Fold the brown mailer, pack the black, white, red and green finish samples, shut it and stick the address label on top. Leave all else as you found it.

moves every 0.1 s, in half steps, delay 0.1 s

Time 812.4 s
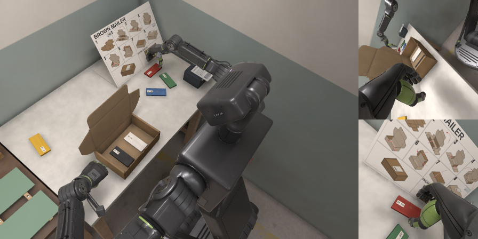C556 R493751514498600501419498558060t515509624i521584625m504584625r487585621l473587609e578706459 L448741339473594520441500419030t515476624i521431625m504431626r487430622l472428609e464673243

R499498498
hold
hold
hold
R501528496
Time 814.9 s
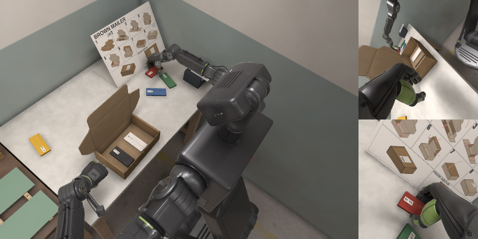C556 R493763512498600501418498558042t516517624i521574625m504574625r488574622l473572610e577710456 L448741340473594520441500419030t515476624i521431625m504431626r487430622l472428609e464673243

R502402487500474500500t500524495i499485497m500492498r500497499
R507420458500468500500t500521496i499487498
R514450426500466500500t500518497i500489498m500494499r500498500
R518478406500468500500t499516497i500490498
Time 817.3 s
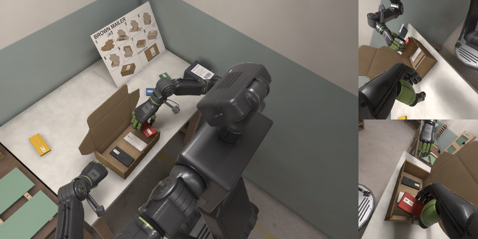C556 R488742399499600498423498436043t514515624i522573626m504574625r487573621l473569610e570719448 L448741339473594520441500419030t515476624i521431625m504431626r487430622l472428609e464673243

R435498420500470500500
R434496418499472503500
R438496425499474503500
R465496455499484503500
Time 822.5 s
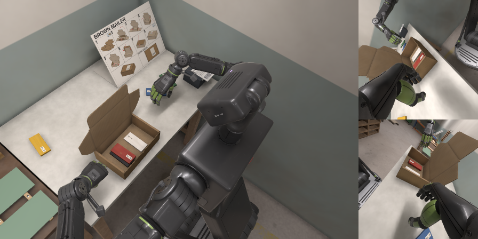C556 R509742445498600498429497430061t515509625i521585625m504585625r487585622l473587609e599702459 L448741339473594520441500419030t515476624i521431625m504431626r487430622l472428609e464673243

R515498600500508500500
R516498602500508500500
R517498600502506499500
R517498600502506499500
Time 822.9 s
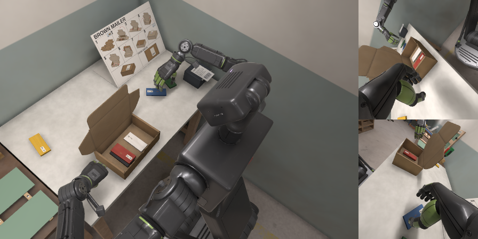C556 R512742468498600498425497434061t515509625i521585625m504585625r487585622l473587609e598700460 L448741340473594520441500419030t515476624i521431625m504431626r487430622l472428609e464673243

R515498598500508500500
R513504594500508500500
R513530574502508499500
R509554548502508499500
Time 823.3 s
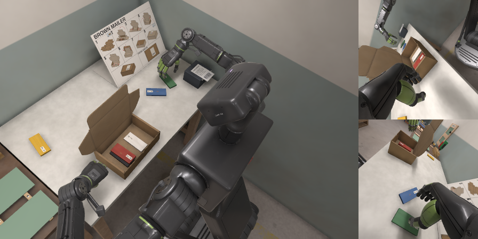C556 R515743490498600497422497438061t515509625i521585625m504585625r487585622l473587609e590698462 L448741340473594520441500419030t515476624i521431625m504431626r487430622l472428609e464673243

R505540522
R504514505
R502500499
hold
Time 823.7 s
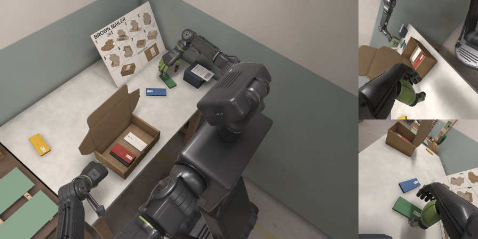C556 R516751497498600498420497441061t515509625i521585625m504585625r487585622l473587609e586700462 L448741340473594520441500419030t515476624i521431625m504431626r487430622l472428609e464673243

R502502499
R502530499502500499500
R503556501
R502552499
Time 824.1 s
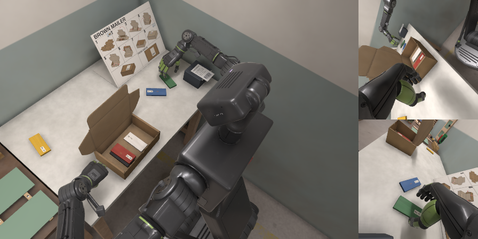C556 R517753497498600499419498441061t515509625i521585625m504585625r487585622l473587609e586701461 L448741339473594520441500419030t515476624i521431625m504431626r487430622l472428609e464673243

R502536499
R502530499
R501528497
R501516497
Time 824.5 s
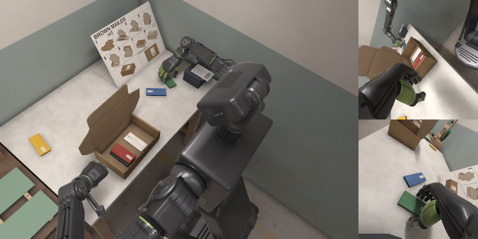C556 R517763497499600499420498441061t515509625i521585625m504585625r487585622l473587609e583704460 L448741340473594520441500419030t515476624i521431625m504431626r487430622l472428609e464673243

hold
hold
hold
R502500499t500512500i500487500m500488500r500488500l500487500
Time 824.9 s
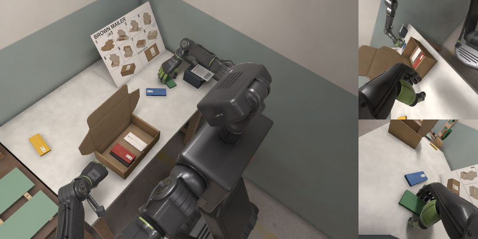C556 R516765497499600500419499441061t515509624i521585625m504585625r487585622l473587609e582705460 L448741339473594520441500419030t515476624i521431625m504431626r487430622l472428609e464673243

hold
R502498499i500493500m500490500r500494500l500495500
Rt500499500i499500500m500500499r500495500l500496500
Rt501512498i499495499m500498499
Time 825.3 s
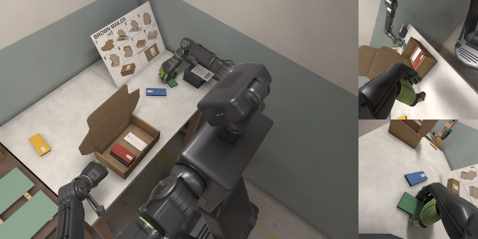C556 R517765497499600499419499441046t515514625i521575625m504575626r487575622l473577609e582704460 L448741340473594520441500419030t515476624i521431625m504431626r487430622l472428609e464673243

Rt501525495i499487498m500494498r500496499
R501494497t502535491i500483497m500492498r501495499
R501472497t502533491i500484496m500492498
R500442500t501533491i500481496m500489498l500497500
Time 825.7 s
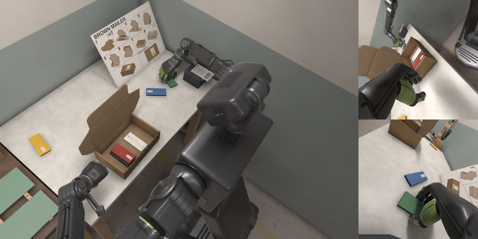C556 R517764497499600499420499441042t516517624i521574625m504574625r487574622l473573609e582704460 L448741340473594520441500419030t515476624i521431625m504431626r487430622l472428609e464673243

R502414499t501530492i500482496
R501398497t500527493i500483496m500490498e522462516
R501392497t500524495i499486497m501492498r500496499
R499398498t499520496i499488498m501493498
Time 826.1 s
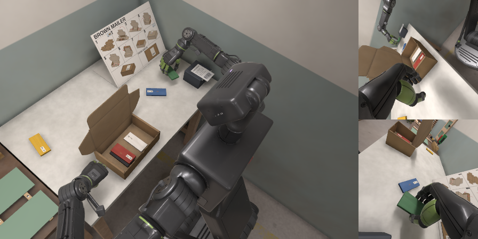C556 R517745497499600499419498441042t516516624i521574625m504574625r488573622l473570609e587699462 L448741339473594520441500419030t515476624i521431625m504431626r487430622l472428609e464673243

R502436499t499518496i500489498m500494498r500497499
Rt499517497i500490498
R502498499t499516497i500491498r500498500
Rt499518497i500490498
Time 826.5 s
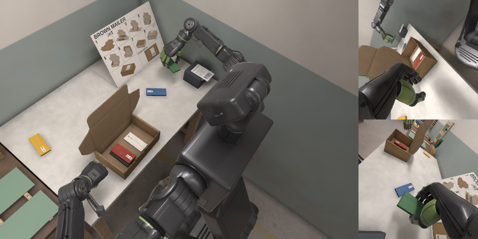C556 R517735497499600499420498441043t516515624i521573625m504573625r487573622l473570609e588694464 L448741339473594520441500419030t515476624i521431625m504431626r487430622l472428609e464673243

Rt499520496i500489498 B499500500
Rt499521496r500497499 B491503502
B477507506
Rt500521496 B462511509
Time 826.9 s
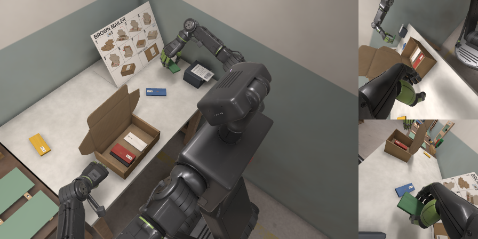C556 R517736496499600498420498440043t515516624i521573625m504574625r487573622l473570609e589694463 L449741338473594519441500419030t515476624i521431625m504431626r487430622l472428609e465673242

B453513511
B451514512
B456513511
B468509508
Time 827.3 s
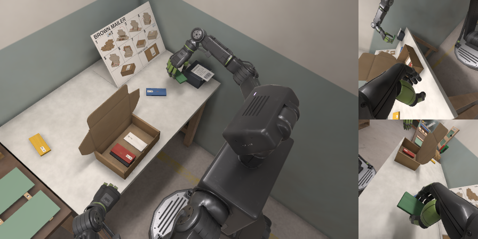C556 R526734476498600499422498438043t515516624i521573625m504574625r487573622l473570609e598694449 L464741316472594519444500417030t515476624i521431625m504431626r487430622l472428609e481672223

R490506507 B485504504
hold
hold
hold
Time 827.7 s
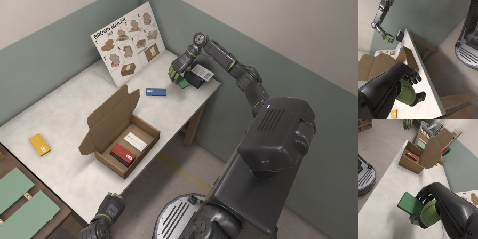C556 R528735471499600499422498437043t515516624i521573625m504574625r487573622l473570609e600694442 L467741311472594519445500416030t515476624i521431625m504431626r487430622l472428609e487674215

hold
hold
hold
hold
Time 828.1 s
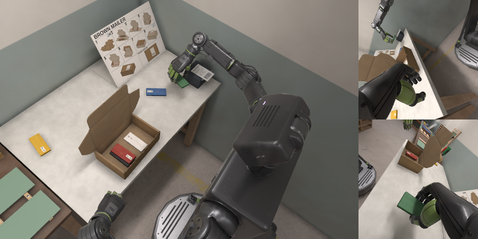C556 R528734472499600499423498437043t515516624i521573625m504574625r487573622l473570609e601694442 L467741311472594519445500416030t515476624i521431625m504431626r487430622l472428609e487673215

hold
hold
R480502462500496500500
R457504424500492500500
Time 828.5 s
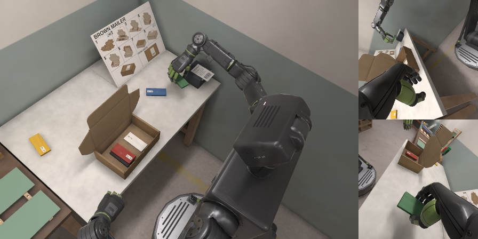C556 R527735471499600499423498437043t515516624i521573625m504574625r487573622l473570609e600694442 L467741311472594518445500416030t515476624i521431625m504431626r487430622l472428609e487673215

R448504410500490500500
R448504410500490500500
R449508411500490500500
R447508414501490502500
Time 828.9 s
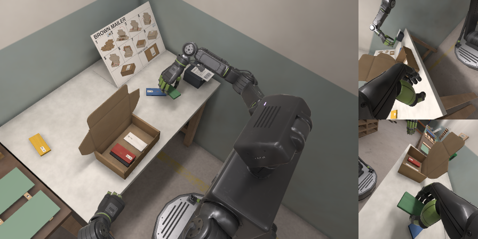C556 R515736452499600499428499431043t515516624i521573625m504574625r487573622l473570609e598699440 L467741311472594519445500416030t515476624i521431625m504431626r487430622l472428609e487673215

R447506414499490503500
R449506411498490501500
R449504411500490500500
R449504413500490500500m501493498r500498500e453512485
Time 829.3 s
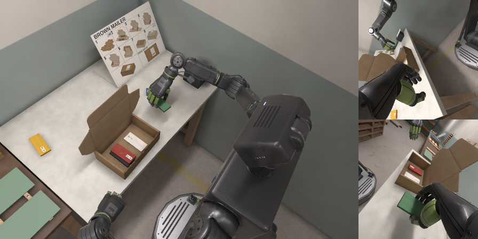C556 R504738433499600499433498426043t515516624i521573625m504574625r487573622l473570609e590704437 L467741311472594519445500416030t515476624i521431625m504431626r487430622l472428609e487673215

R449506413498490501500
R449506413499490503500
R449506413501490502500
R449506413500490500500
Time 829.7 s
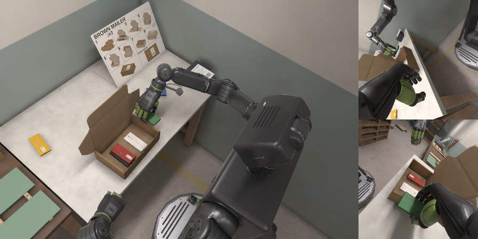C556 R493740416499600498438498421043t515516624i521573625m504574625r487574622l473570609e579707433 L467741311472594519445500416030t515476624i521431625m504431626r487430622l472428609e487673215

R449506413500490500500
R454504420501492502500
R474502452
R493500485498498501500
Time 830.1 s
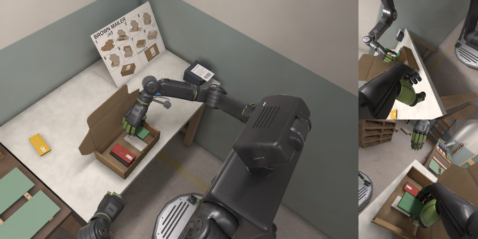C556 R481742395499600499445498417043t515516624i521573625m504574625r487574622l473570609e566709426 L467741311472594519445500416030t515476624i521431625m504431626r487430622l472428609e487673215

hold
hold
hold
hold
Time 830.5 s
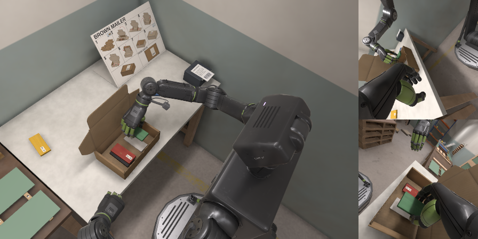C556 R481742395499600498445498416043t515516624i521573625m504574625r487574622l473570609e565710425 L467741311472594519445500417030t515476624i521431625m504431626r487430622l472428609e487673215

R504498501
hold
hold
hold
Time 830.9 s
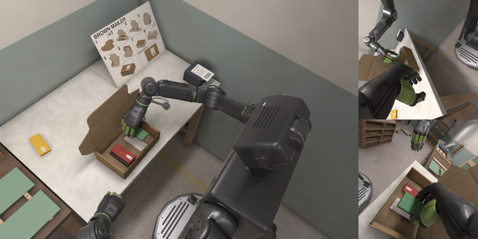C556 R481742395499600498445498416043t515516624i521573625m504574625r487574622l473570609e565710425 L467741311472594519445500416030t515476624i521431625m504431626r487430622l472428609e487673215

R503528501
R503558503501500502500
R504570501
R504564501
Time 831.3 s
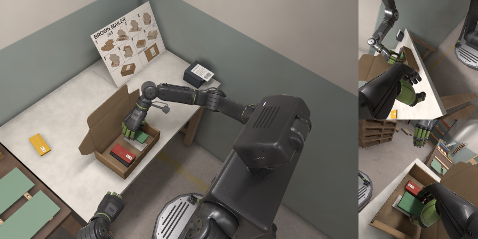C556 R481748395499600498445498416043t515516624i521573625m504574625r487574622l473570609e566712424 L467741311472594519445500416030t515476624i521431625m504431626r487430622l472428609e487673215

R504546501
R502526499
R502516499
R502514499
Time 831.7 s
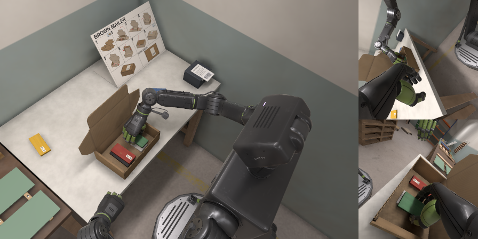C556 R481759395498600498445497416043t515516624i521573625m504574625r487574622l473570609e567716422 L467741311472594519445500416030t515476624i521431625m504431626r487430622l472428609e487673215

R503508501t501521497
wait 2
Rt500511499i500494499m500496499r500499500
Rt500500499i500499500m500499500r500499500
Rt500498500i500502500m500502500r500502500l500502500
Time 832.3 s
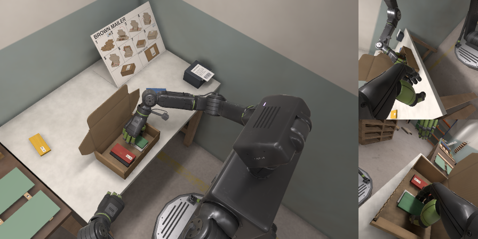C556 R481761395498600498445497416044t515515625i521573625m504574625r487574622l473570609e567716421 L467741311472594519445500416030t515476624i521431625m504431626r487430622l472428609e487673215

Rt500496500i500504500m500504500r500505500l500505500
Rt500492500i500511500m500511500r500508500l500516500
Rt500495500i500511500m500509500r500510500l500512500
Rt500498500i500510500r500507500l500507500
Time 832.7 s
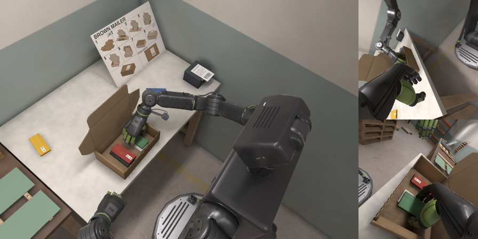C556 R481761396498600498445497417058t515509624i521581626m504581625r487580622l473581610e567716421 L467741311472594519445500416030t515476624i521431625m504431626r487430622l472428609e487673215

R502498499t500501500i500502500r500503500l500503500
Ri500499500
Rt500501500
R502474499i500498500
R502432499i500499500
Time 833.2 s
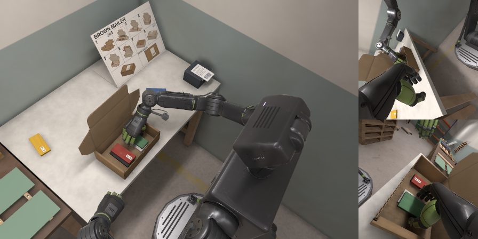C556 R481761395498600498445497417061t515509624i521585626m504584625r487585622l473586609e567717421 L467741311472594519445500416030t515476624i521431625m504431626r487430622l472428609e487673215

R503426501
R503460501
hold
hold
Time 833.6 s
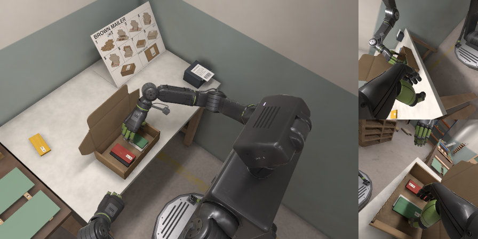C556 R481750395498600498445497417061t515509624i521584626m504585625r487585622l473586609e566713424 L467741311472594519445500416030t515476624i521431625m504431626r487430622l472428609e487673215

R504468507504500494500t500506500i500494500m500494500r500494500l500495500 L503452501499492492500t500506500i500494500m500494500r500494500l500494500
R508442518509500489500t500512500i500488500m500488500r500488500l500489500 L501408502501484485500t500518500i500482500m500482500r500488500l500483500
R518450538510500486500t500512500i500488500m500488500r500488500l499490500 L499392509500480481500m500484500r500487500l501486500
R529476558510500486500t500511500i500489500m500489500r500489500l499490500 L496396520502478479500m500489500r500488499
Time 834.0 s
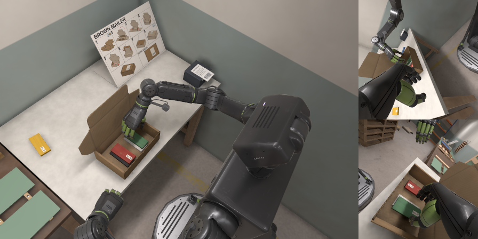C556 R481744397502600502445502417049t515514625i521578626m504579625r487579622l473580610e564709425 L467732311476596517450503413044t515482625i521423626m504423626r487424622l472420610e489670214

R533488569511500488500t500503500i500494500m500495500l500496500 L487408544502478479500l500498500
R530490566509500489500t500503500i500496500m500496500l500496500e510470524 L479424566500480479500
R519494540506500492500t500500499m500499500e503478516 L473438580500480481500r500499500l499499500
R507500515t500506499i500496499m500498500 L471446587500480481500
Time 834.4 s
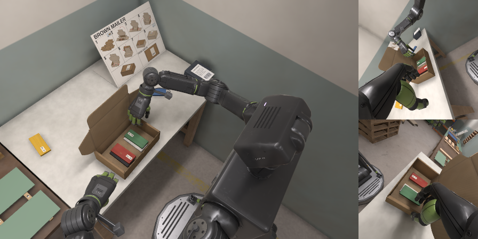C556 R488740411512599509446514417030t515523625i521568626m504569625r487568622l473572610e566703430 L464712319490598515465510407066t515494624i521413625m504413626r487412621l473411609e482676220

R497520503t500503500i500500499m500499500 L474450588501480483500e438530595
R493540504t500504500i500498500 L474450588503480482500e445514597
R492548507t500500501i500502501 L474450588503480482500e453504595
R492546509t500499500 L474450588501480483500
